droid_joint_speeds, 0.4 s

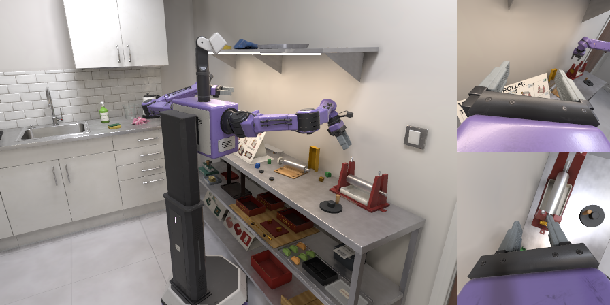R joints 118 72 62 97 28 113 61, 525 -526 232, 13 -53 -84, -97 -23 -1, 52. L joints 114 104 84 131 -27 -34 139, 462 250 435, 65 -76 -7, -76 -64 -7, 94. Torso joints 819. Base. Camera -835 -1152 691, 63 70 -33, 74 -68 -2

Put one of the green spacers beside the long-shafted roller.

[-0.46, -0.05, 0.00, 0.21, 0.13, -1.03, 0.08, 0.45, 0.00, 0.00, 0.00, 0.00, 0.00, 0.00, 0.00, 0.00, 0.000, 0.000, 0.000, 0.000]
